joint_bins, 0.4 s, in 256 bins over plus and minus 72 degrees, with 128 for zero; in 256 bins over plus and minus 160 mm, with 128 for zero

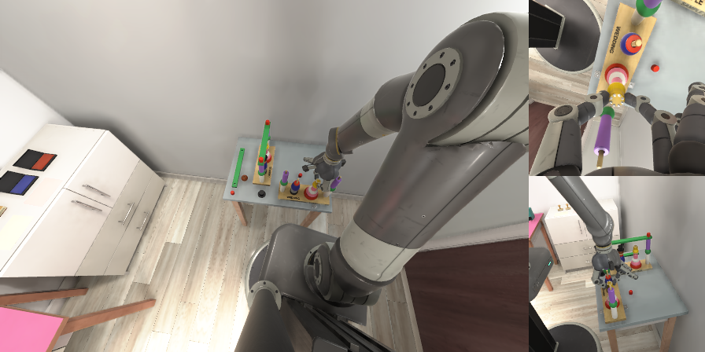R joints -12 16 -3 136 -7 33 -27, 421 56 162, 0 0 -100, 90 44 0, 20, tips 0 -23 175, 30 119 162, 0 20 177, -30 117 164. Torso joints 770. Camera 2 177 871, 46 15 -88, 31 -95 0

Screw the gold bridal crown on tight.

113 129 111 128 138 128 199 12 128 115 134 128 130 126 128 149 138 128 128 128 128
